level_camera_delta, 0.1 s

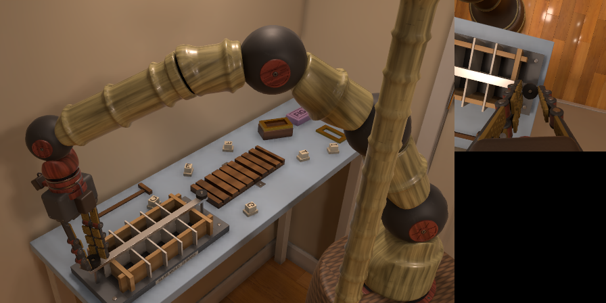R -267 731 688, 14 99 -7, -45 0 -89, 30. Camera 834, 1 56 83, 100 -2 0

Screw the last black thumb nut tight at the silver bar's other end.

R500502500500500500513
